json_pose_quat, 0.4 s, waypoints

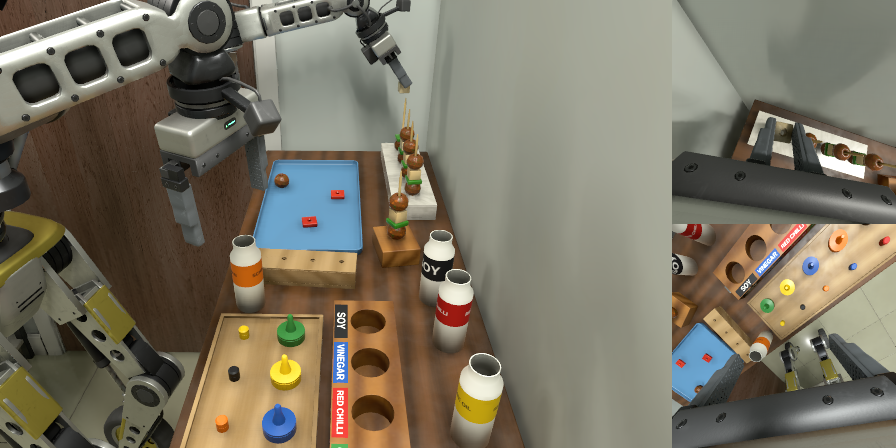R 497 -100 261, 1 9 -100, -24 -97 -9, 110. L 607 600 216, 54 19 -82, 35 -94 1, 22. Base. Camera 743 -558 551, -21 82 -53, 97 25 0
{"right": {"position": [0.497, -0.100, 0.261], "rotation": [0.046, -0.991, 0.122, 0.000], "gripper": 0.110}, "left": {"position": [0.607, 0.600, 0.216], "rotation": [0.050, -0.939, -0.168, -0.296], "gripper": 0.022}, "base": [0.000, 0.000, 0.000]}

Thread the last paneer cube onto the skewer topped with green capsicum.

{"left": {"position": [0.612, 0.611, 0.189], "rotation": [0.051, -0.939, -0.167, -0.298], "gripper": 0.019}}
